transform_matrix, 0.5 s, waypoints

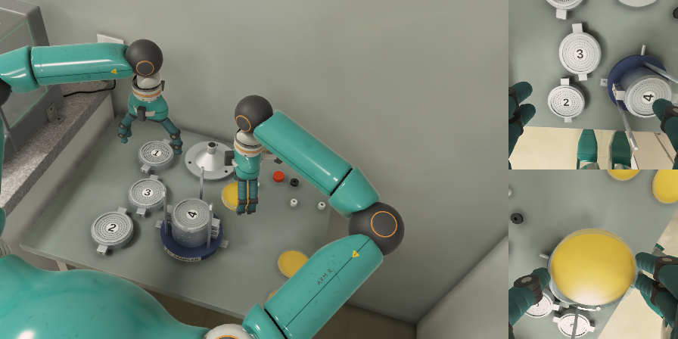R 461 -120 237, 1 0 -100, -87 -49 -1, 79, tips 0 -50 146, 12 47 147, -12 47 147. L 508 125 250, 0 0 -100, 6 -100 0, 114, tips 0 67 146, 12 -65 147, -12 -65 147. Base. Camera -141 -252 999, 66 12 -74, 31 -94 12
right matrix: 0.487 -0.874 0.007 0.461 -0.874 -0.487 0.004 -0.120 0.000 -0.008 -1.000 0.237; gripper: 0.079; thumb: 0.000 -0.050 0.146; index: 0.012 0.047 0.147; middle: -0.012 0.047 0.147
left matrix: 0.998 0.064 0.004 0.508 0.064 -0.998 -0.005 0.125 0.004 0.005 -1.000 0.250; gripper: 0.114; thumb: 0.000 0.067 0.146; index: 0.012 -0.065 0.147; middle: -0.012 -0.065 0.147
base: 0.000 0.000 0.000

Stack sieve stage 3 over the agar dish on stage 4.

right matrix: 0.479 -0.878 0.006 0.457 -0.878 -0.479 0.002 -0.028 0.001 -0.007 -1.000 0.247; gripper: 0.064; thumb: 0.000 -0.040 0.146; index: 0.012 0.039 0.147; middle: -0.012 0.039 0.147
left matrix: 0.972 -0.236 0.002 0.523 -0.236 -0.972 -0.006 0.158 0.003 0.005 -1.000 0.122
